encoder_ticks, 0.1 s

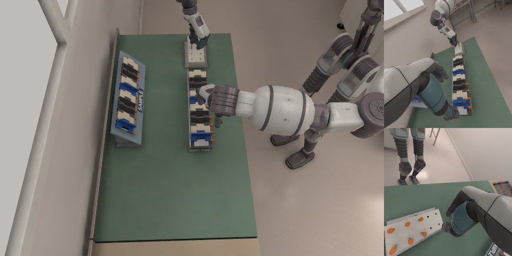R joints 88 60 -86 94 106 -71 -81, 647 -329 143, 16 -17 -97, -30 93 -21, 8, tips 22 38 153, 24 78 154, 9 55 93. L joints 92 34 -75 68 111 -77 -61, 800 126 268, 0 0 -100, 3 100 0, 94, tips 21 0 153, 30 -115 155, 6 -115 155. Torso joints 548. Base. Camera 1166 728 1282, -23 -47 -85, -91 42 1
3051,2731,1065,3116,3257,1235,1122,8,22,38,153,24,78,154,9,55,93,3098,2431,1192,2820,3312,1173,1352,94,21,0,153,30,-115,155,6,-115,155,548,0,0,2048

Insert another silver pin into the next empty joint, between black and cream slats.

3029,2758,1087,3049,3359,1202,1066,9,22,37,153,23,79,155,9,54,93,3099,2431,1192,2819,3312,1173,1352,95,21,0,153,29,-115,155,6,-116,155,548,0,0,2048
